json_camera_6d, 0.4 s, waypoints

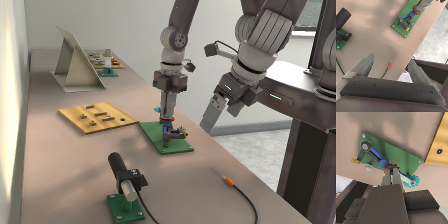R -2 -2 983, -9 94 34, -82 -26 51, 9. L 120 12 717, -29 70 65, 69 -32 65, 94. Base. Camera 419, 7 -94 -34
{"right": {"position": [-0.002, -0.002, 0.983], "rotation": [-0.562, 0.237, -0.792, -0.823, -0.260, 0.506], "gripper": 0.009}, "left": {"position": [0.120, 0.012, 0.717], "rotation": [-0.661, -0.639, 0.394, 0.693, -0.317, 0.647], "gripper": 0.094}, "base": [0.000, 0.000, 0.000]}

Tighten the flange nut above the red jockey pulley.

{"right": {"position": [-0.001, -0.003, 0.983], "rotation": [-0.993, -0.049, -0.105, -0.082, -0.343, 0.936], "gripper": 0.000}, "left": {"position": [0.120, 0.011, 0.717], "rotation": [-0.661, -0.638, 0.395, 0.693, -0.317, 0.648], "gripper": 0.094}, "base": [0.000, 0.000, 0.000]}
